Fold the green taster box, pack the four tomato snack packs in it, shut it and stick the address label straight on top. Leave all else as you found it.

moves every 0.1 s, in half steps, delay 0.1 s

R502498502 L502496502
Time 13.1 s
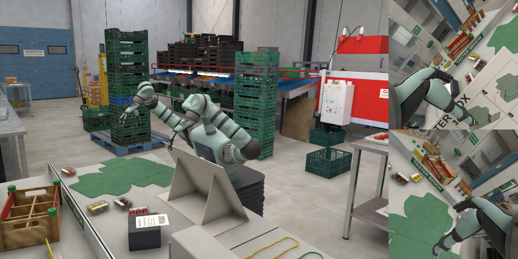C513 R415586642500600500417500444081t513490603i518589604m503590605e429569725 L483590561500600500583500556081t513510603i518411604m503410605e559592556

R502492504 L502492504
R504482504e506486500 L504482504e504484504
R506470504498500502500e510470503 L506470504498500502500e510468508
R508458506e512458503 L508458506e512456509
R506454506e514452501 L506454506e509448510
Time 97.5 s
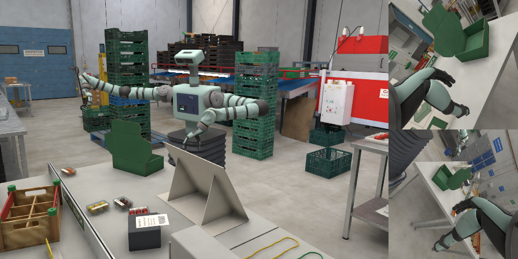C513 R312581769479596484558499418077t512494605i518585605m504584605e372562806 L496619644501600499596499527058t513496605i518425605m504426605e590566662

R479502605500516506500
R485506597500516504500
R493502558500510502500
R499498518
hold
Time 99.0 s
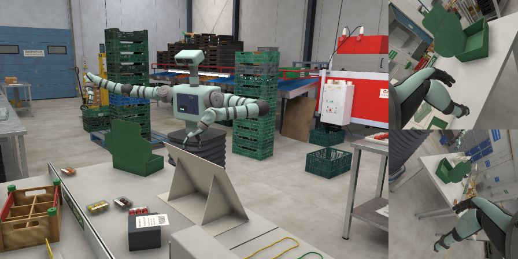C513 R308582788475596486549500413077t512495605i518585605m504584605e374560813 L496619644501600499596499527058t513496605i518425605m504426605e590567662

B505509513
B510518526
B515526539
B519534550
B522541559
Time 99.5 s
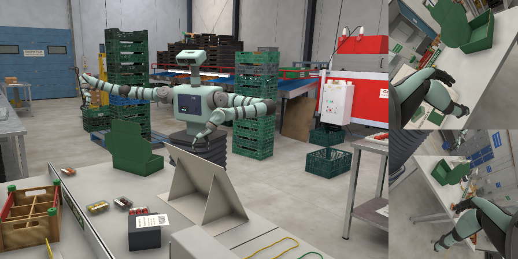C513 R311582754477596482559499419077t512494605i518585605m504584605e374560786 L515619633502600499593499538058t513496605i518425605m504426605e607567661

B524546566
B526549571
B526550572
B525549571
B524547567
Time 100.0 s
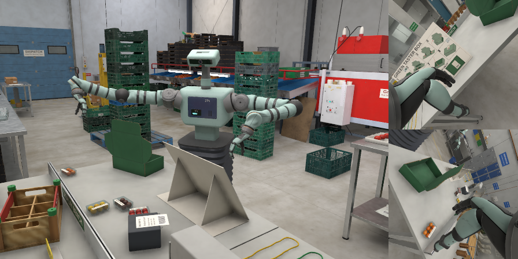C513 R335582676482596477578500438077t512494605i518585605m504584605e386560725 L563619614502600499579499561058t513496605i518425605m504426605e644566667

B522542561
B519535552
B516528541
B511520528
B506510515
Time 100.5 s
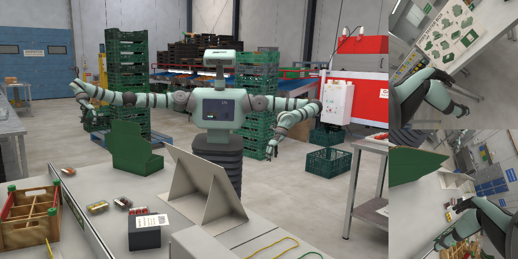C513 R363581629486596475588500453077t512495605i518585605m504584605e404560687 L599619609501600500567499575058t513496605i518425605m504426605e668566676

B504503508
B509503512
B518508525
B528512539
B536516550
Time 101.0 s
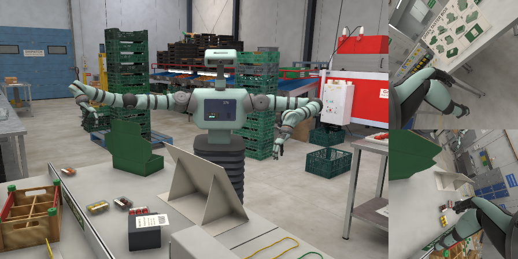C513 R371582610489596472592499461077t512494605i518585605m504584605e410560667 L608618609502600499560500580058t513496605i518425605m504426605e673567678

B543520559
B547523566
B550524571
B551525572
B550524571
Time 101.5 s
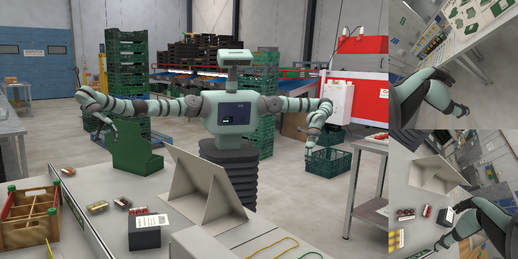C513 R416582542496596471599500486077t512494605i518585605m504584605e437560609 L645619602502600500538499593058t513496605i518425605m504426605e689567688

B547523567
B543521561
B537517552
B529513541
B520509529
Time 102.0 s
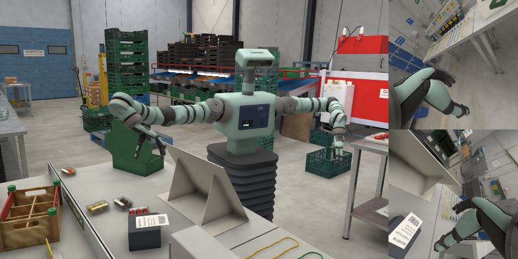C513 R467582496502596471600500507077t512494605i518585605m504584605e471560567 L677620605501600501517499599058t513496605i518425605m504426605e700566699

B511505516
hold
hold
hold
hold
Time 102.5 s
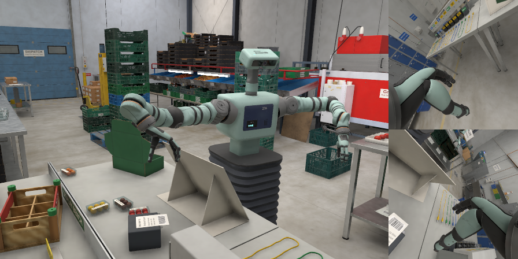C513 R472582493503596471599500510077t512494605i518585605m504584605e476560563 L679619608502600500514499599058t513496605i518425605m504426605e701566701

hold
R506496498
hold
hold
hold
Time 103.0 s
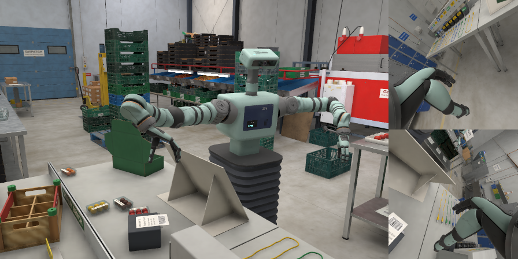C513 R473582492503596471599500510077t512494605i518585605m504584605e476560562 L680619607502600501514499599058t513496605i518425605m504426605e701567700

hold
R463506524498506500500
R426516544496514500500
R411522554494518500500
R413524554494518500500
